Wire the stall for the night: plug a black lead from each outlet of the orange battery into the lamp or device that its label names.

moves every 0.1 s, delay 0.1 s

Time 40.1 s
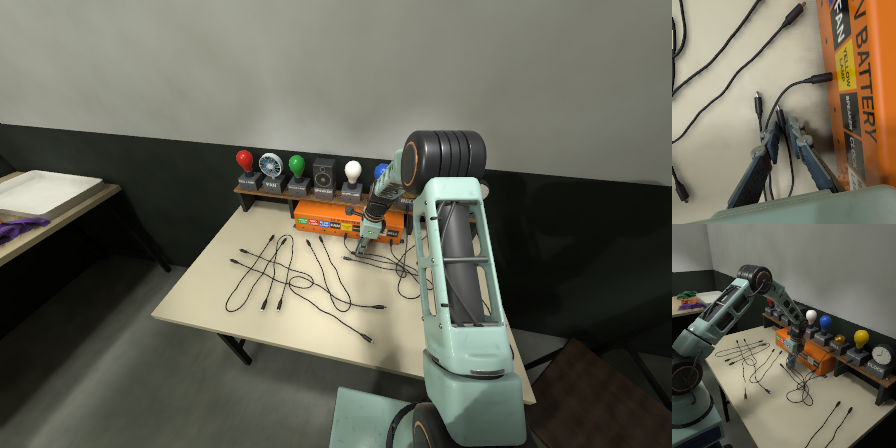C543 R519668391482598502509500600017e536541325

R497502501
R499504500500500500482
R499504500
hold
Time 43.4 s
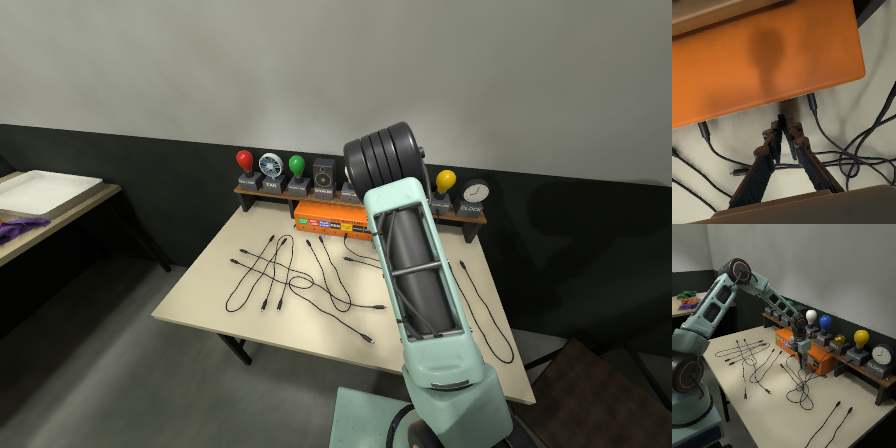C543 R538664396503598517598500482010e515539319

R505498504
R503499506
R502499507501500500500
R502500507502500500500
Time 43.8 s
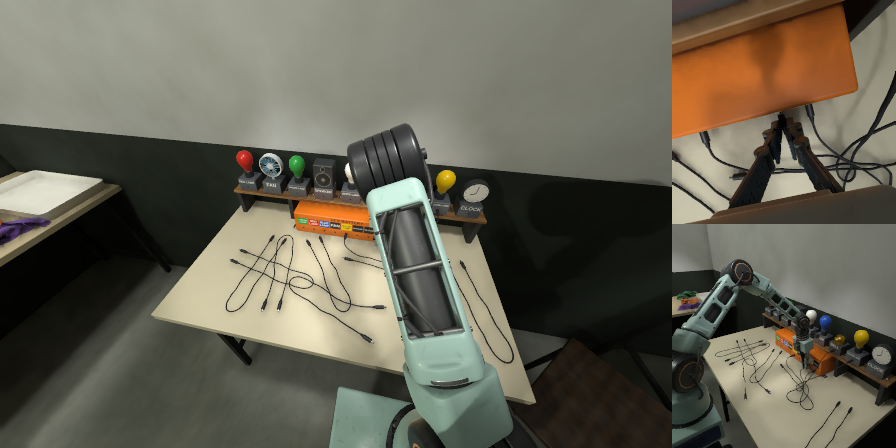C543 R540663399503598517598500482010e516540320

R502499509
R502498511502500500500
R502498513503500499500
R503498515504500499500
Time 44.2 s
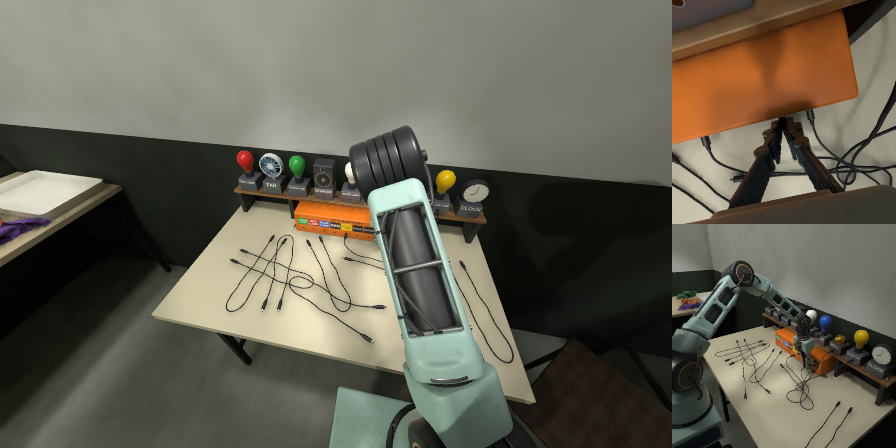C543 R540663400503598517598500482010e517541322

R503497517
R502497515
R502497514505500499500
hold
